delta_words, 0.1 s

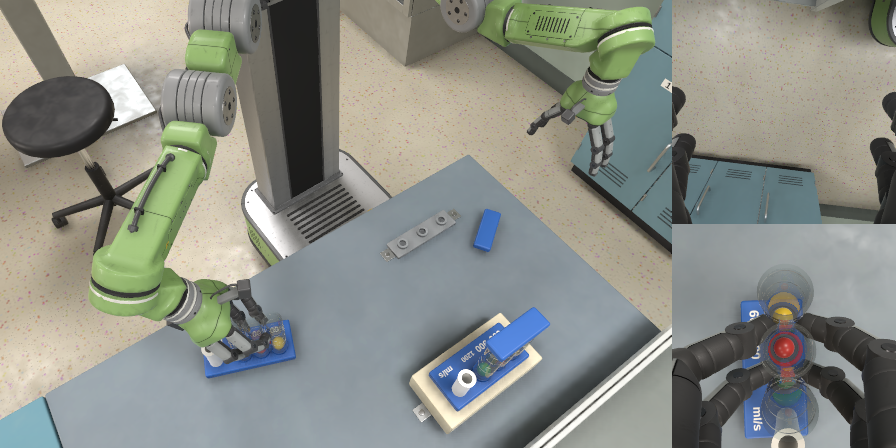R -133 767 305, 49 87 8, 21 -3 -98, 11, tips 19 -12 144, 18 16 145, -18 15 145, -18 -13 145. L 470 770 707, 0 100 -4, -64 3 76, 126, tips 18 74 147, 18 -74 147, -18 -74 147, -18 74 147. Camera 867, 0 83 56, 100 0 0

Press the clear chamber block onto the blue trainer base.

R right 1 up 2 tipaway 1 close 11t500516493i500470485m500471485r500528486 L near 3 tipaway 0
